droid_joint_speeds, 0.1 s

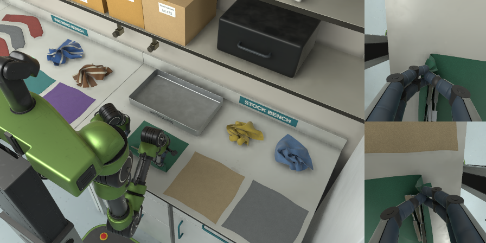R joints -13 -8 128 -6 -90 -168, 409 -150 66, -16 0 -99, -99 0 16, 0, tips 0 -7 145, 12 2 147, -12 3 147. L joints -28 -4 123 -14 -92 -156, 408 69 65, -16 0 -99, 99 0 -16, 0, tips 0 6 144, 12 -2 146, -12 3 145. Torso joints 696. Base. Camera -282 -729 1437, 53 35 -77, 54 -84 -1

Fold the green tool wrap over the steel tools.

[0.00, 0.00, 0.01, 0.00, 0.00, 0.00, 1.00, 0.000, 0.000, 0.000, 0.000, 0.000, 0.000, 0.000, 0.000, 0.000, 0.00, 0.00, 0.01, 0.00, 0.00, 0.00, 1.00, 0.000, 0.000, 0.000, 0.000, 0.000, 0.000, 0.000, 0.000, 0.000, 0.000, 0.000, 0.000, 0.00]
